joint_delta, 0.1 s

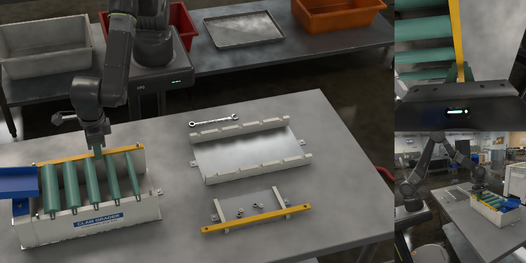R joints 22 45 80 0 55 -112, 530 -262 122, -1 0 -100, -100 1 1, 15. Torso joints 526. Base. Camera 1532 -278 1167, -68 21 -70, 28 96 2

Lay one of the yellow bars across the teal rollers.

R500501500500499500512 B500500500
